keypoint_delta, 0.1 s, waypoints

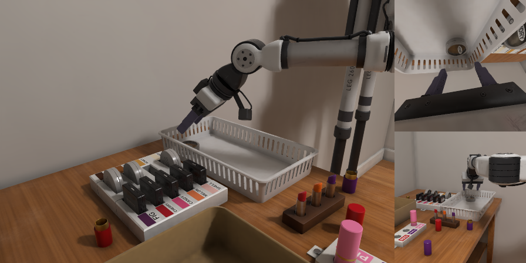R -25 237 681, -60 75 30, -45 0 -90, 66. Camera 316, -1 36 93, 100 3 0

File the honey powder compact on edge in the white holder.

R500506500500500500500500500
